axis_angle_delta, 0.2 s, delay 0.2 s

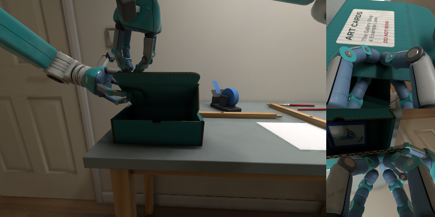R 478 63 982, 32 23 -92, 66 64 39, 12, tips 0 -12 122, 13 0 123, 0 14 123, -13 0 123. L 541 87 921, -18 -94 -28, -15 -26 95, 6, tips 0 8 117, 11 0 119, 0 -12 119, -13 0 118. Base. Head 0 16. Camera 172 0 980, 96 0 -28, 0 -100 0

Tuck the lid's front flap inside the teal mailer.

right position: -1.0 0.4 -3.6; rotation: -0.07 -1.00 0.00 10.0; gripper: 1.6; thumb: 0.0 -0.3 0.1; index: 0.1 0.0 0.0; middle: 0.0 0.0 0.0; ring: 0.0 0.0 0.0
left position: -0.2 0.0 -0.3; rotation: 0.19 -0.98 -0.08 2.2; gripper: 0.0; thumb: 0.1 -1.4 -0.9; index: -2.6 0.0 -2.1; middle: 0.0 2.6 -2.0; ring: 2.2 0.0 -1.6
base: 0.0 0.0 0.0
